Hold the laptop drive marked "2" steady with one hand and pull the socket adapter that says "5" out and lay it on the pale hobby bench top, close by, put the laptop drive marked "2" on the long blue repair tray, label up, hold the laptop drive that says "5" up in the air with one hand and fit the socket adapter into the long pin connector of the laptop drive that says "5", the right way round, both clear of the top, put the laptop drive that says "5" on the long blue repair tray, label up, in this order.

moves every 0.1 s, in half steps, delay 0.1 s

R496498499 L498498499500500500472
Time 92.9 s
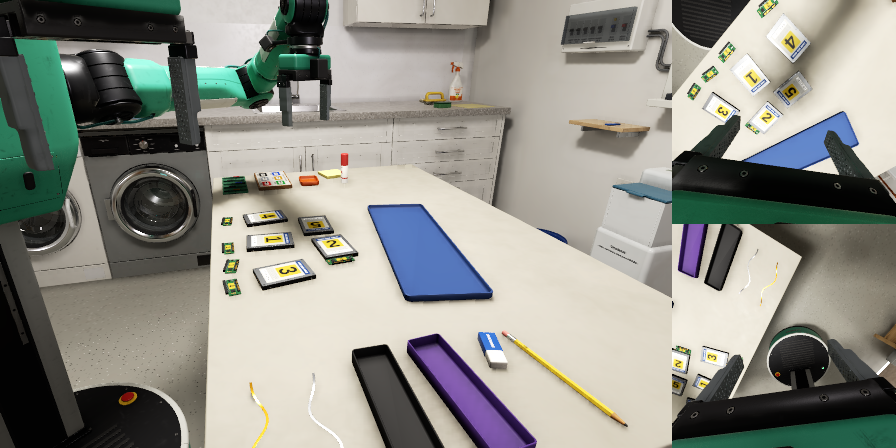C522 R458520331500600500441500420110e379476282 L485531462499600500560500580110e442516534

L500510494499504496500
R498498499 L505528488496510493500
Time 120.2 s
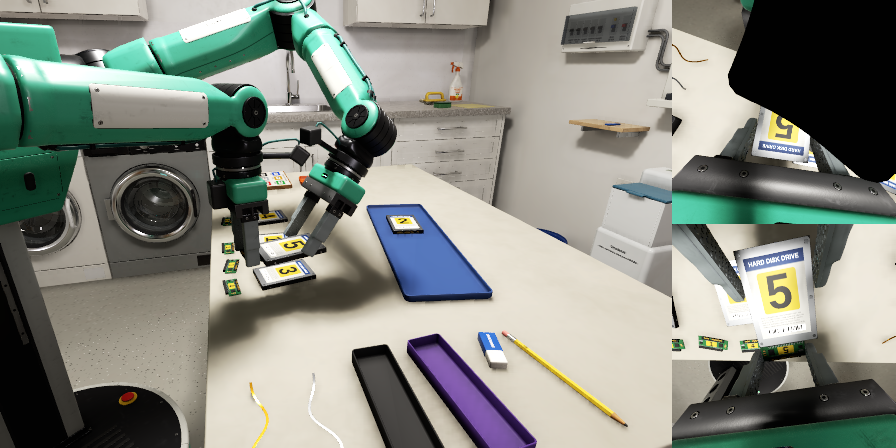C522 R466572388500600499543499410054e408506316 L484571395446580472454501589069e477479483

R508496506503502495500
R509496502503490495500
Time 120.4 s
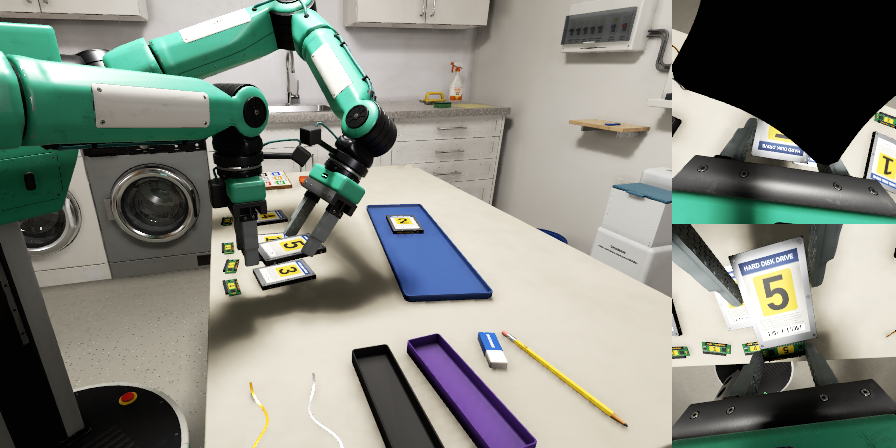C522 R466572388500600499540499408054e408506316 L484571395446580472455501589069e477479483

R509496502503482495500
R507496502503484495500
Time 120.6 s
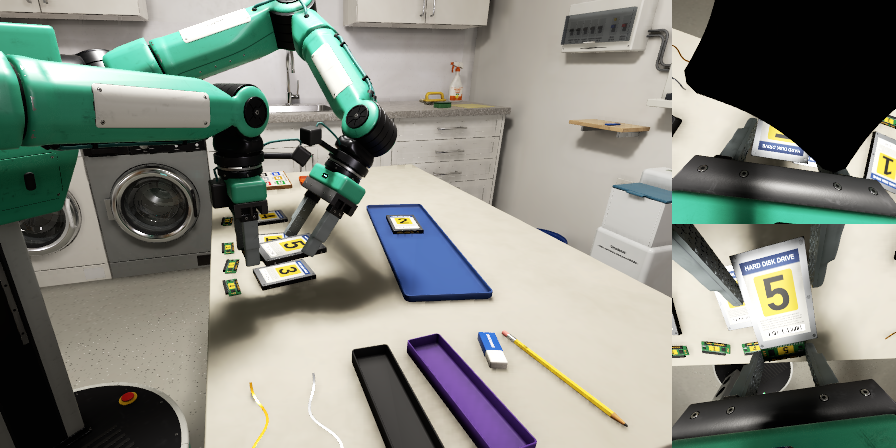C522 R466572388500600499544499410054e408506316 L485571395446580471454501589069e477479483

hold
hold
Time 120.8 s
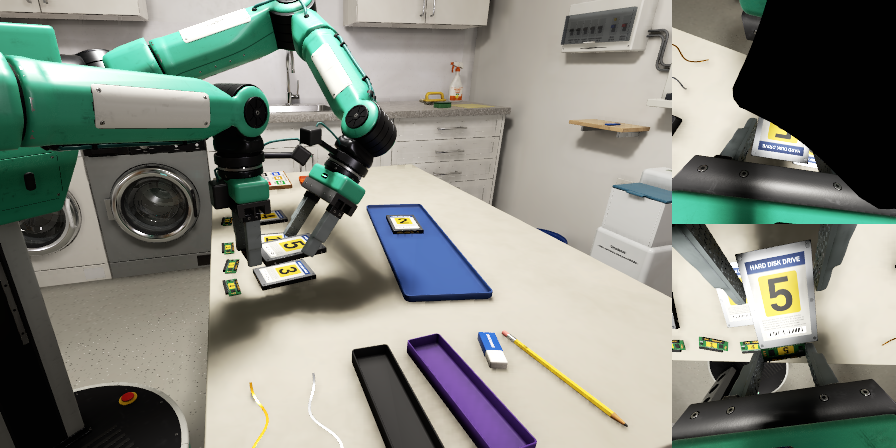C522 R467572388500600499548499412054e408506316 L484571395446579471453501588069e477479483

R498496501501502498500
R491496496500504500500
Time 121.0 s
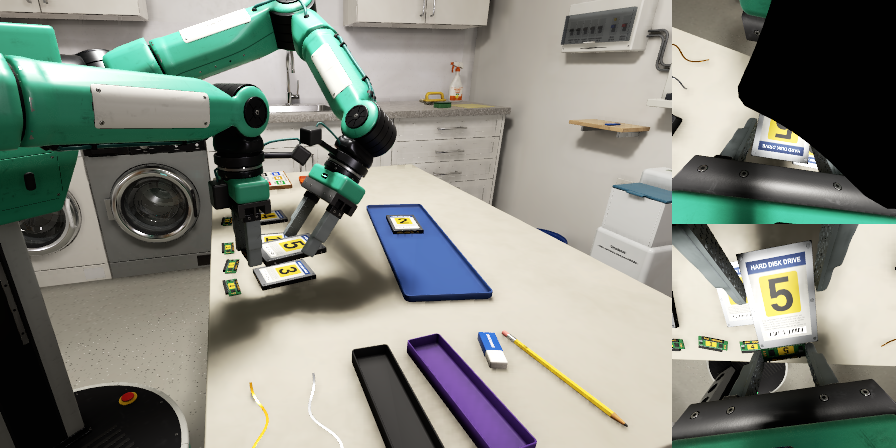C522 R467572388500600499548499412054e408506316 L484571395446579471453501588069e477479483

R488496493499504502500
R487496491497504505500
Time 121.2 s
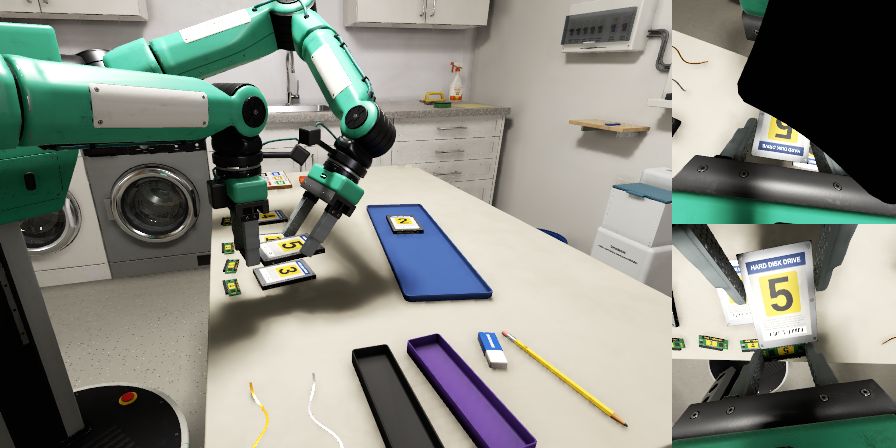C522 R465572388500600499547499412054e408506315 L483571394445579471454501589069e477480483

R490498493
hold
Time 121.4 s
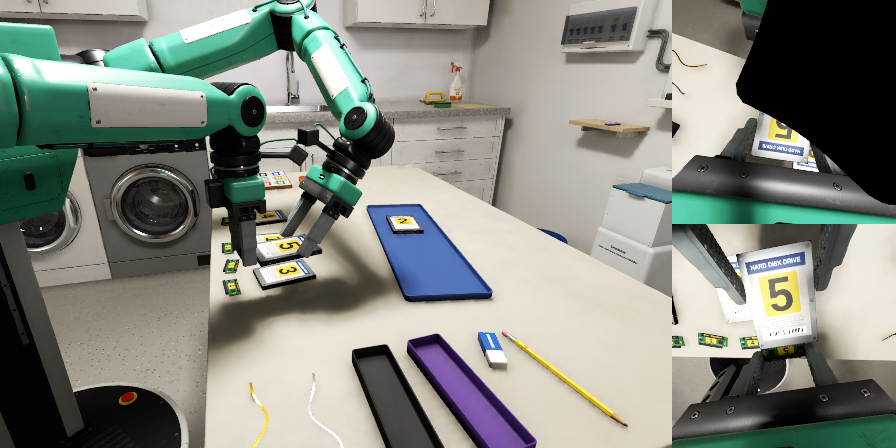C522 R465572387498600498546499411054e408505315 L482571394444578471454500589069e477480482

hold
R499498498500502500500
R502500499500502500510
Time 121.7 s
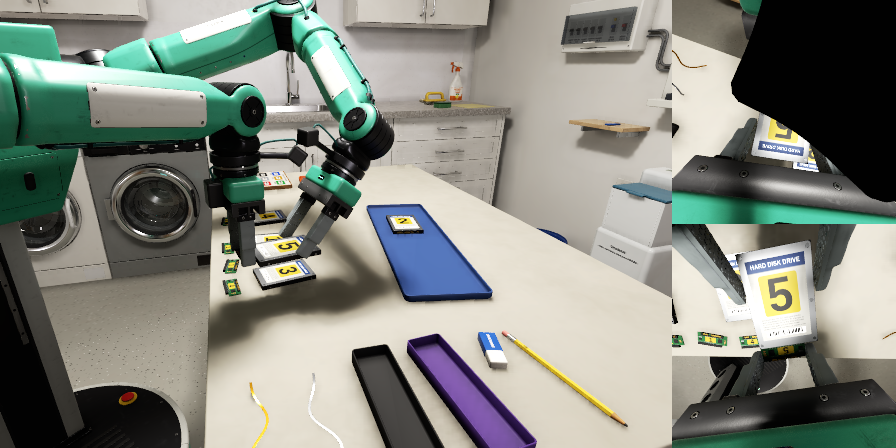C522 R465572387498600498546499411054e408506315 L482571394444578471454500589069e477480483

R502498499500502500509
hold
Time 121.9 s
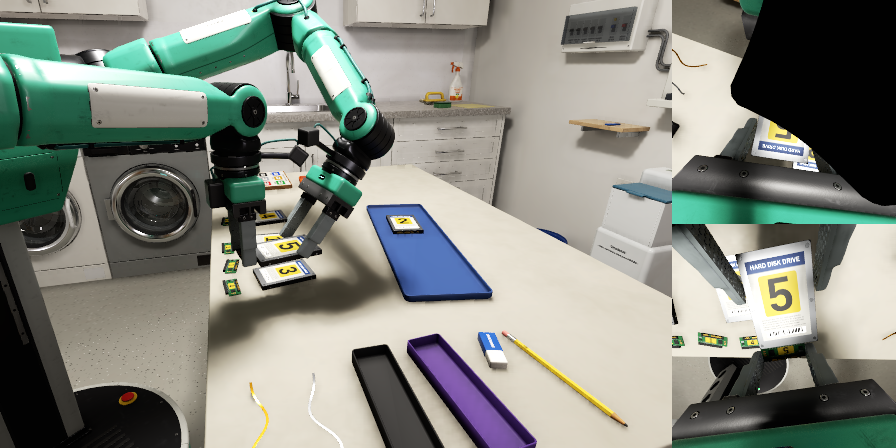C522 R465572387498600498546499411064e408506316 L483571394445578471454500589069e477480483

hold
R493496498
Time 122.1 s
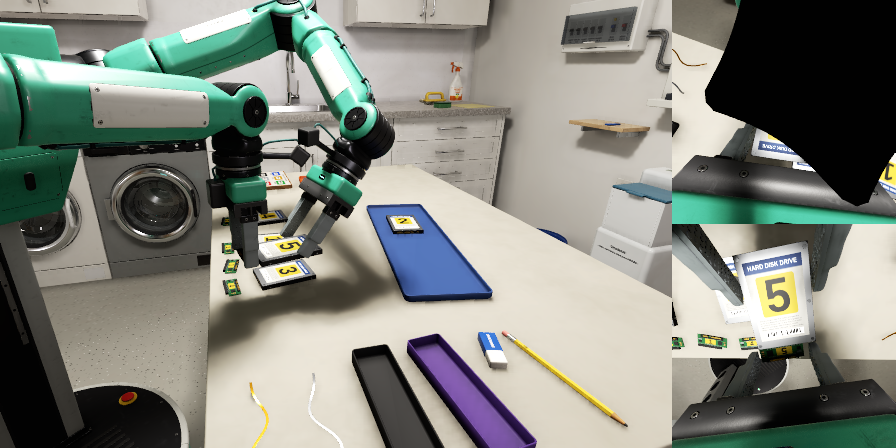C522 R465572387498600498546499411063e408506316 L483571394445578471454500589069e477480483

R478488490
R463478482e487480468 L501496502500498500500
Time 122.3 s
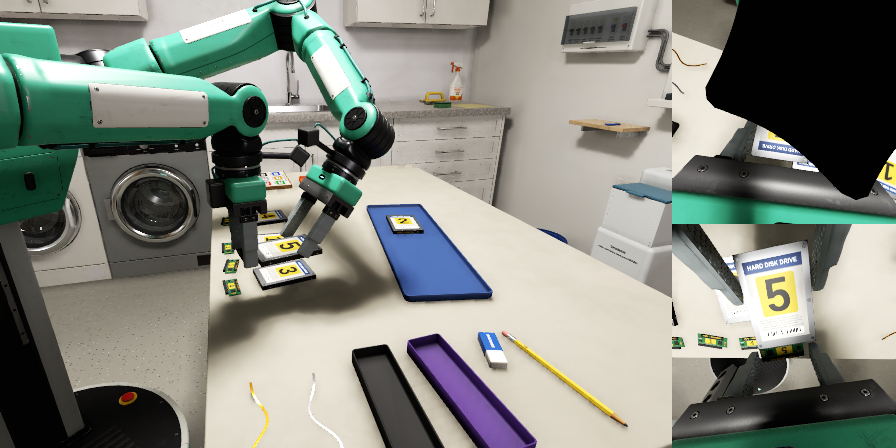C522 R464571387498600498546499411063e407505314 L483571394445578471454500589069e477480483

R466478483 L517500514500488500500
R478486490 L536504531500478500500
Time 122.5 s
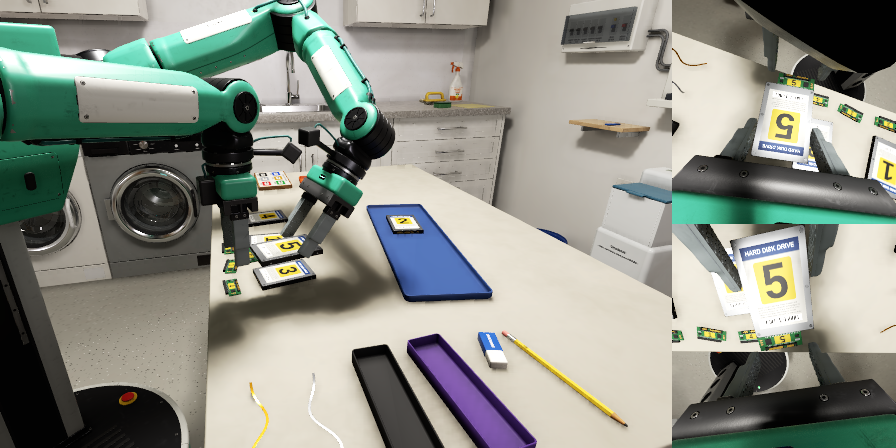C522 R460569385498600498546499411063e406502311 L484571395445578470453500588069e477480484

R481488493500500500500 L556510548500468500500
R481486491 L567512558500458500500
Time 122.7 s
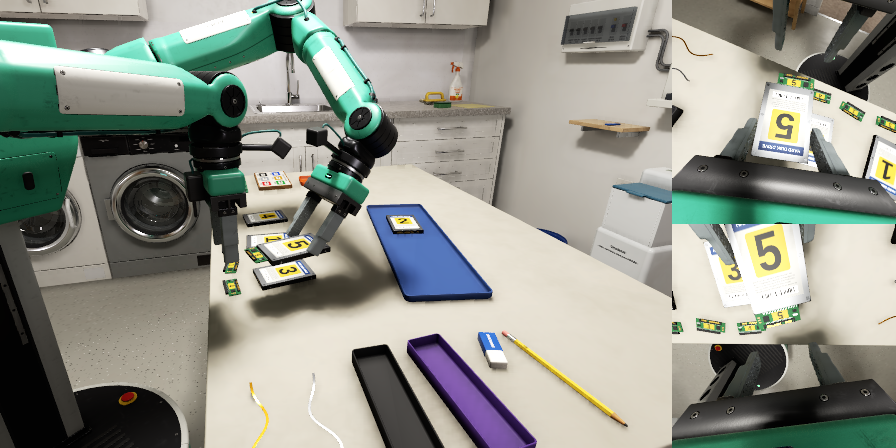C522 R459568384498600498546499411063e405501309 L489572399449578465444500583069e475482490

R477484486 L572510560500456500500
R475484486 L572510560502456499500
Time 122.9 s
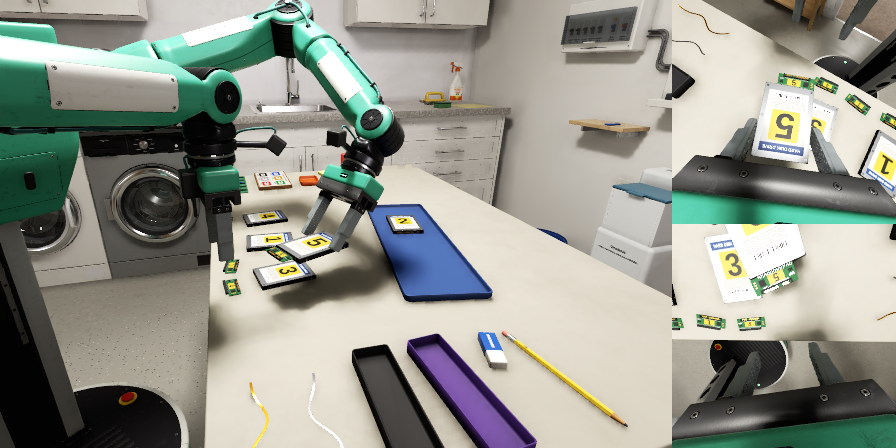C522 R457566383498600498546499411063e404500307 L497574406455578457431500572069e473485497

R477486484 L572512560502456499500
R477488484502500499500 L572512560499456498500
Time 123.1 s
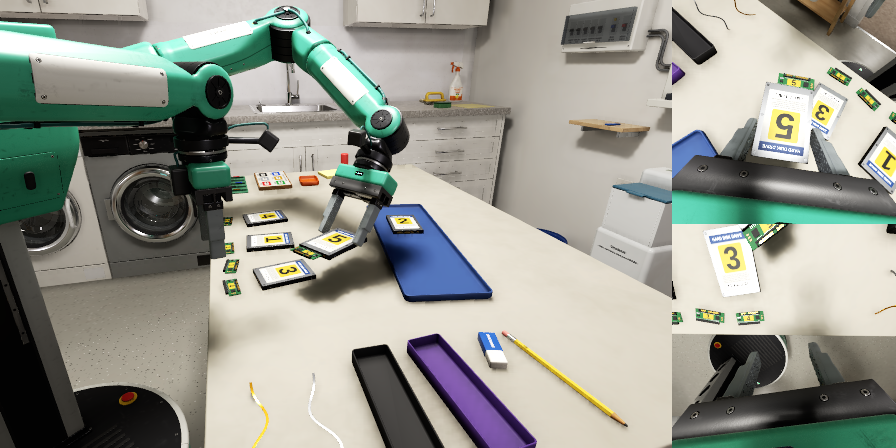C522 R454565381499600498546499411063e403499304 L506575412463579450419500559069e470487502

R477490486 L572512560499456498500
R478490483 L572512560500456500500
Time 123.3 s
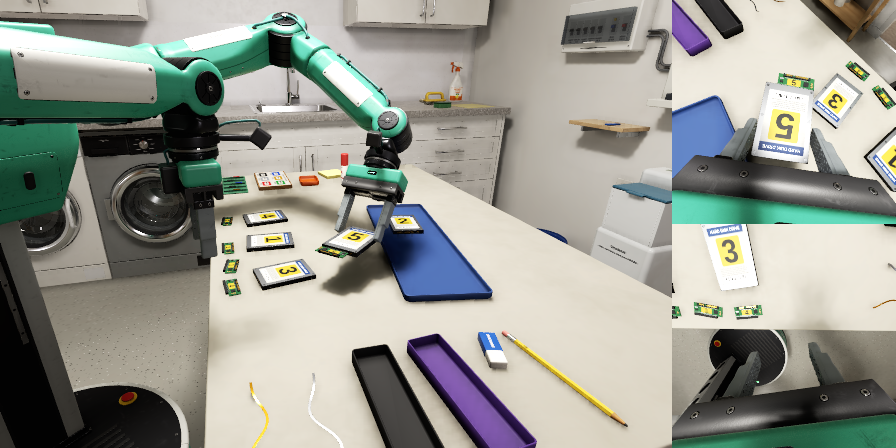C522 R452564379499600499546499411063e401499302 L514577419472579445411500545069e468490507

R478490481499500498500 L572512560500454500500
R478490481 L571512558500454500500
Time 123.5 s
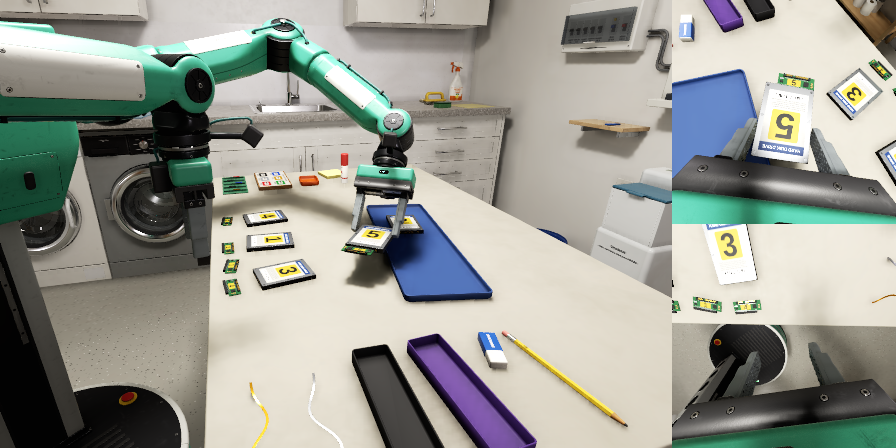C522 R450563378499600499546499411063e400498299 L523579425482578441404500529069e466493510

R478490483502500499500 L572510560502456499500e491530519
R478490483502500499500 L569510559502458499500
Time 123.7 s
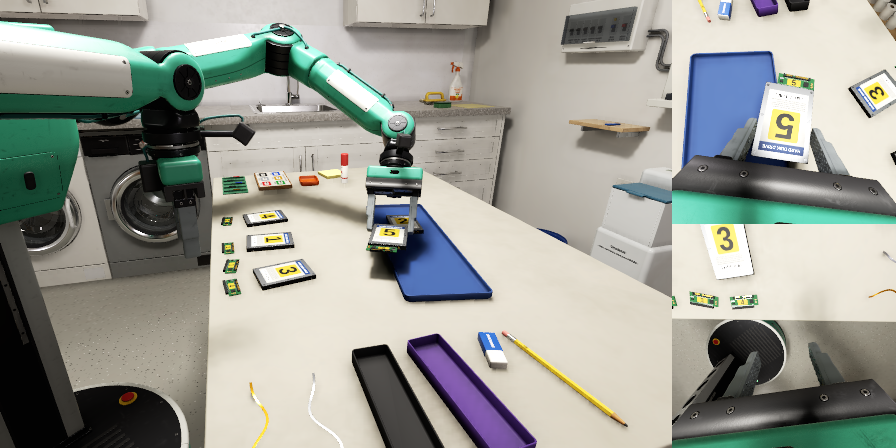C522 R447562376500600499546499411063e398498297 L531581432493579439401500512069e465496512

R482492487 L553508547500466500500
R486494489 L534504530499476498500
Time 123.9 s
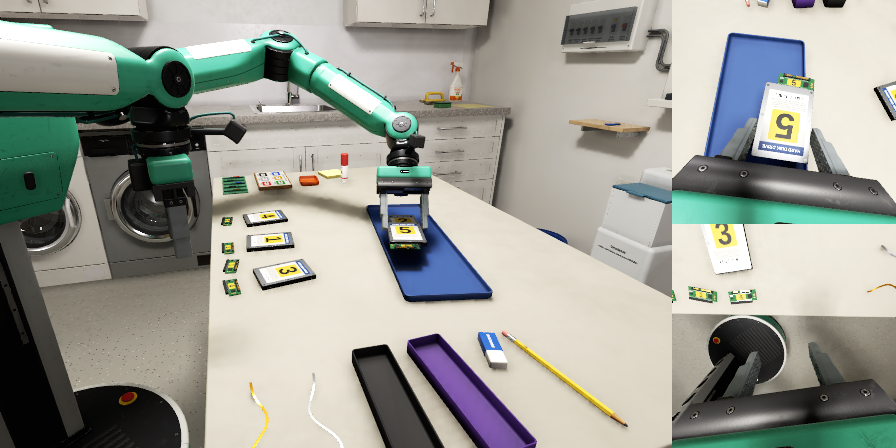C522 R445561374500600500546500411063e397497295 L539582438502579439400499496069e464497513

L515500514499488498500
hold
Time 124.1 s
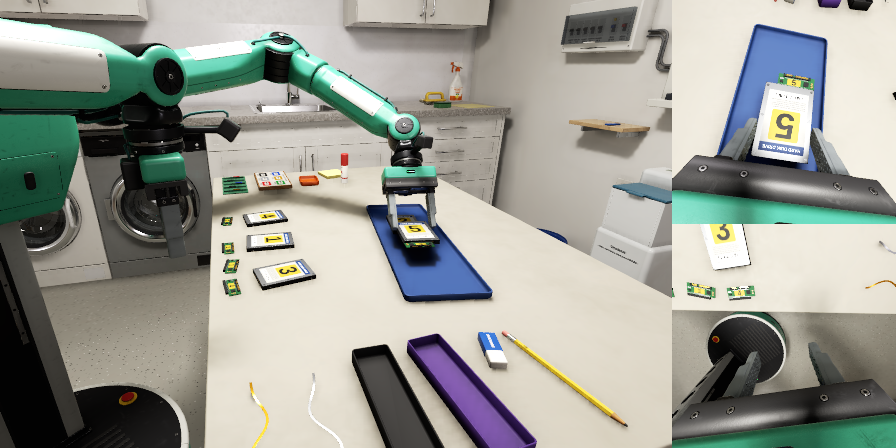C522 R444561373500600500546500411063e396497294 L542583441507579439401500489069e464498514

hold
hold
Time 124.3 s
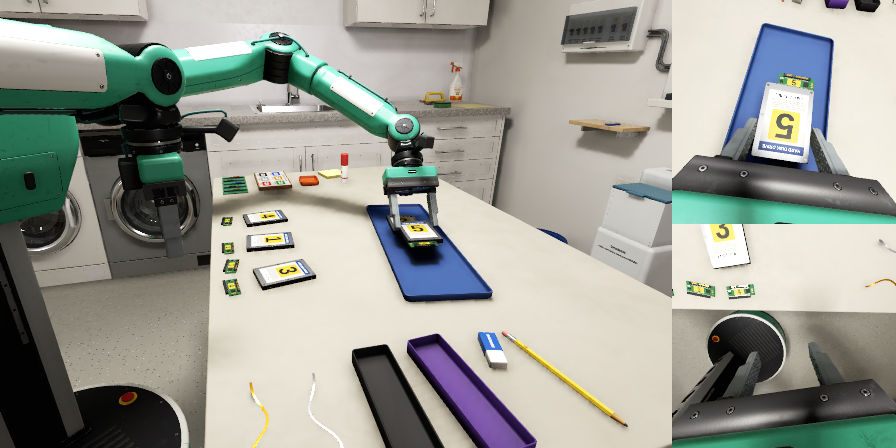C522 R444561373500600500546500411063e396497294 L543583441507579439401500489069e464498514

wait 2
L496494499
hold
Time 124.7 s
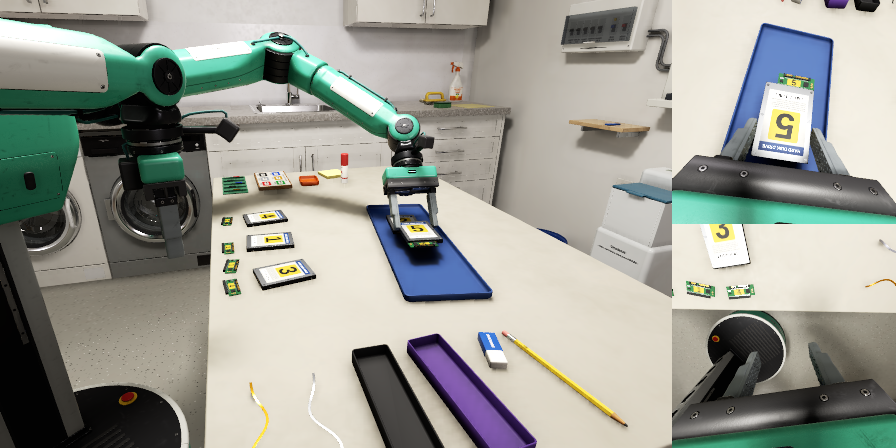C522 R444561373500600500546500411063e396497294 L542583441507579439401500489069e464498514

hold
hold
L496510501
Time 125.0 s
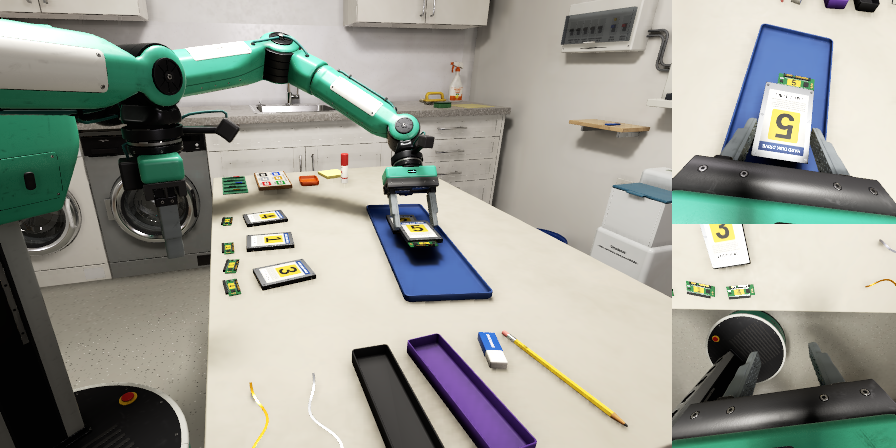C522 R444561373500600500546500411063e396497294 L542583441507579439401500489069e464498514

L498524501
L498530501
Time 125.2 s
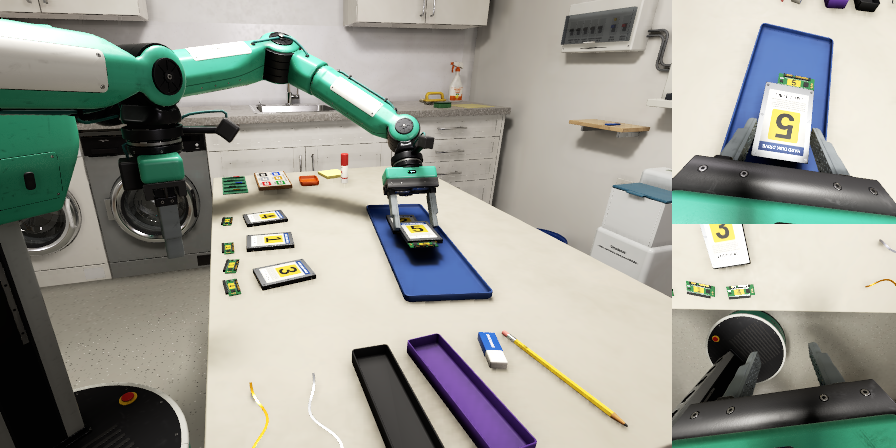C522 R444561373500600500546500411063e396497294 L542585441507579439401500489069e465498513

L498532501
L496520499
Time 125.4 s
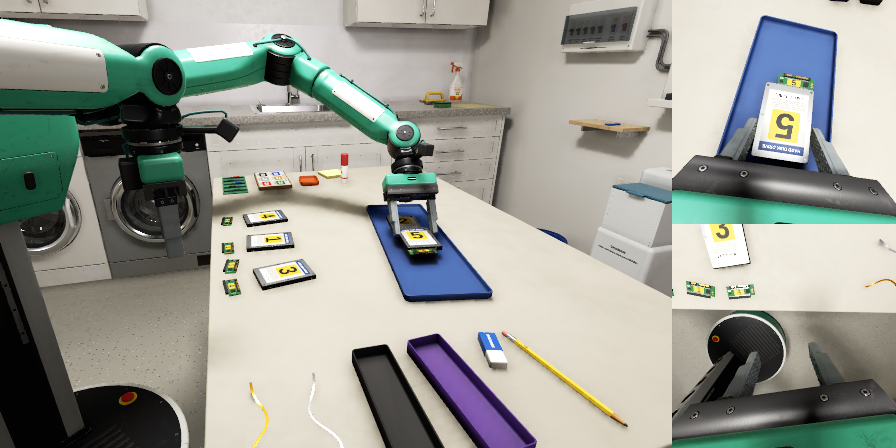C522 R445561373500600500546500411063e396497294 L543589441507579439401500489069e466499512

L496506499
hold
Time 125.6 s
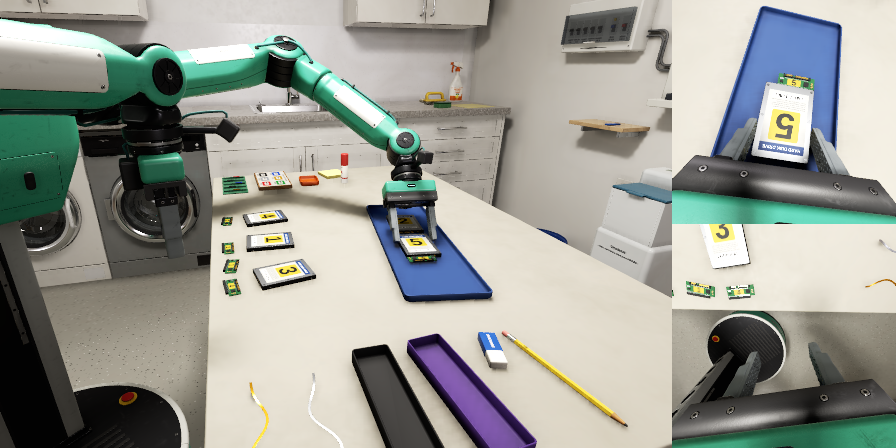C522 R445561373500600500546500411063e396497294 L542591441507579439401500489069e466500511

L498498501
hold
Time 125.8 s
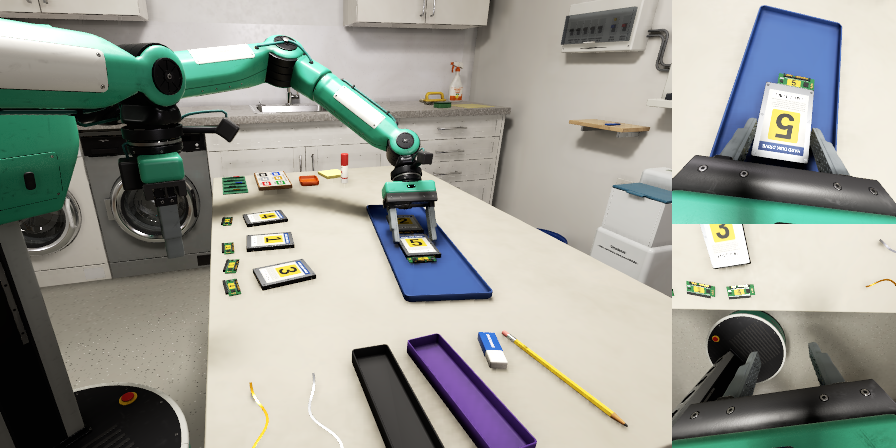C522 R444561373500600500546500411063e396497294 L542591441507579439401500489069e466500511

hold
L496498499500500500513
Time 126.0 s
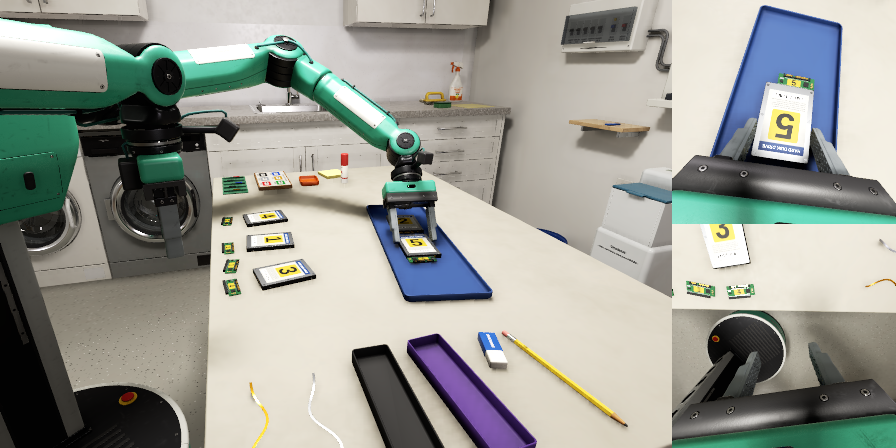C522 R444561373500600500546500411063e396497294 L543591441507579439401500489069e466500511

hold
hold
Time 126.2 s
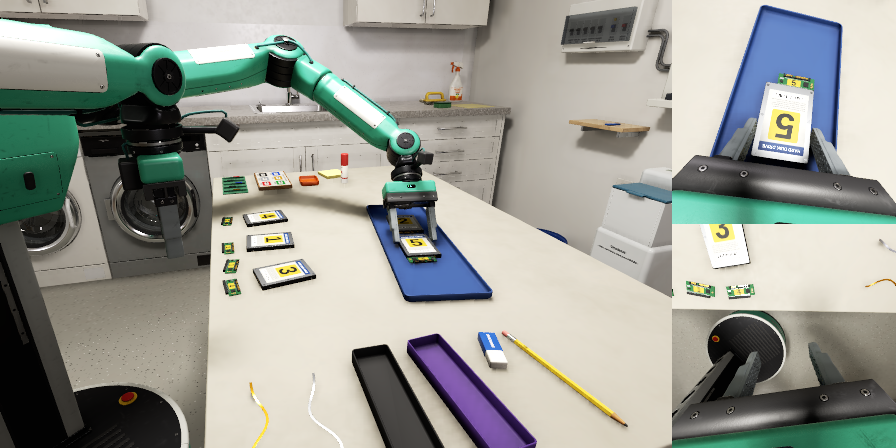C522 R444561373500600500546500411063e396497294 L542591441506579439401499489082e467500511

hold
L498492501
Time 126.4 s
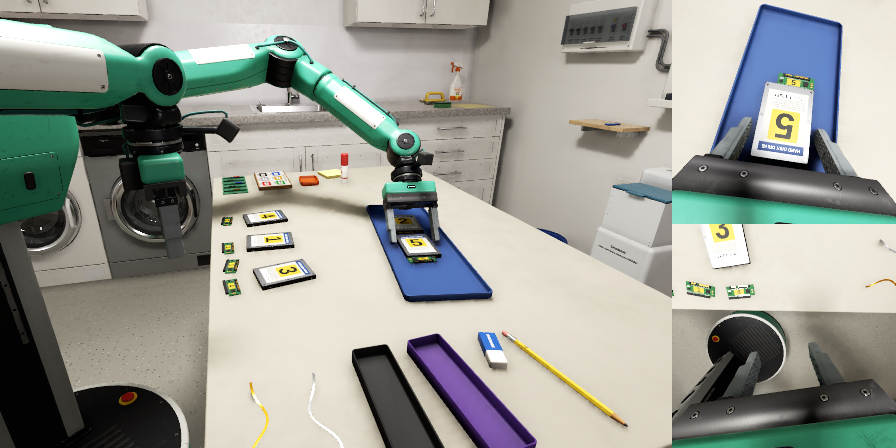C522 R445561373500600500546500411063e396497294 L542591441507579439401500489082e466500511

L498472501
L494446500
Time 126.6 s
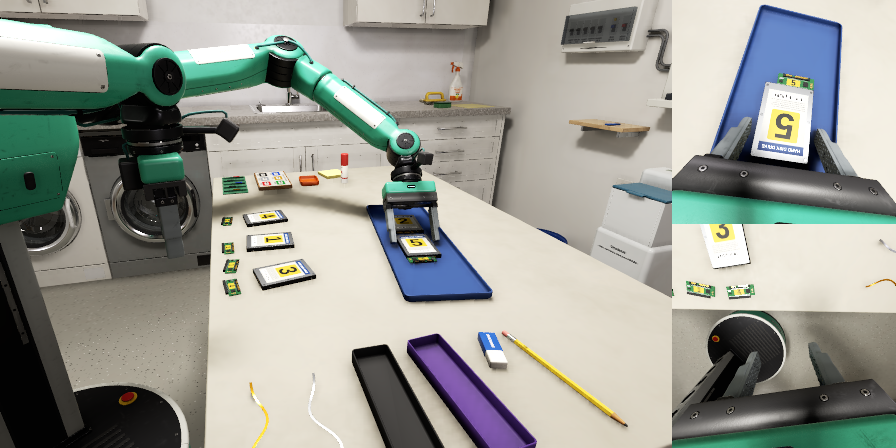C522 R444561373500600500546500411063e396497294 L543590441507579439401500489082e466499512

L481422499
L469408501e459506545
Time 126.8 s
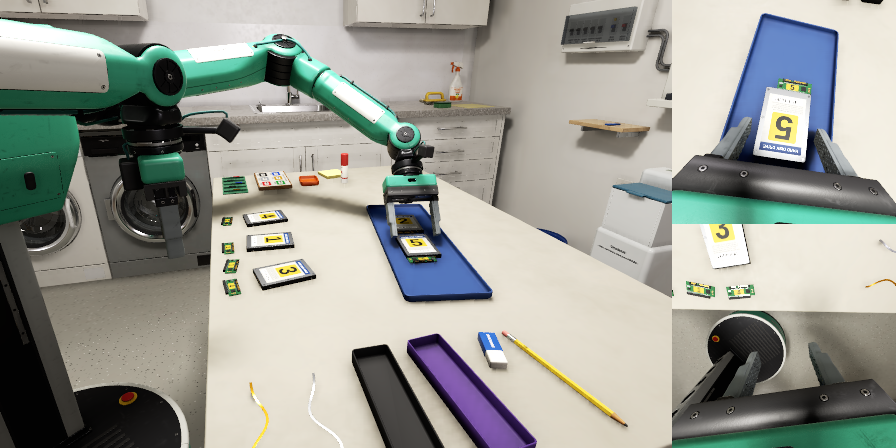C522 R445561373500600500546500411063e396497294 L542584441507579439401500489082e462498516

L453408503e445552562
L445418504e443592561
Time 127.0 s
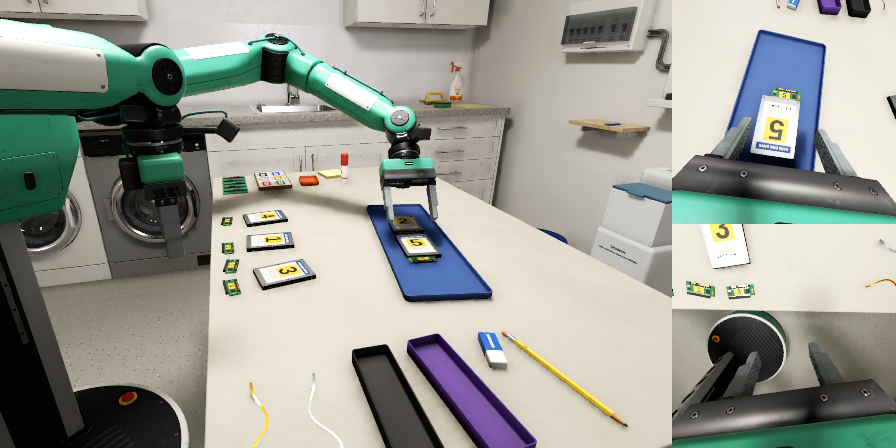C522 R444561373500600500546500411063e396497294 L538573441507579439401500489082e456503523

L453438503
L465456502
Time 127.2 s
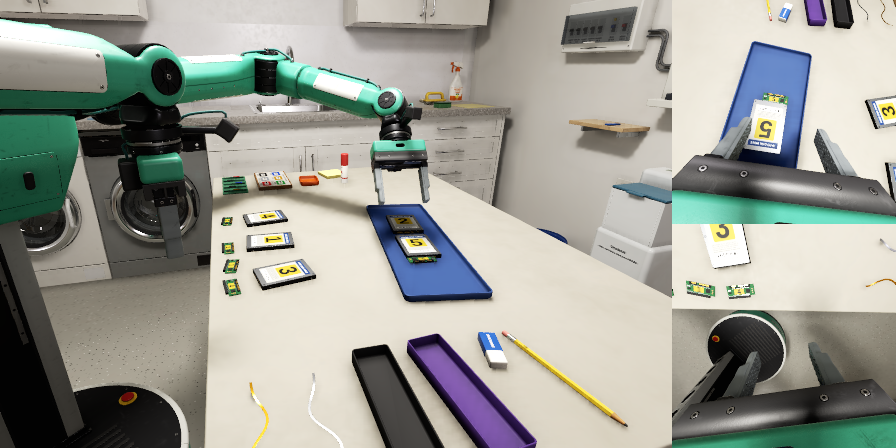C522 R444561374500600500546500411063e396497294 L533565441507579439401500488082e451515528

L479478500
hold
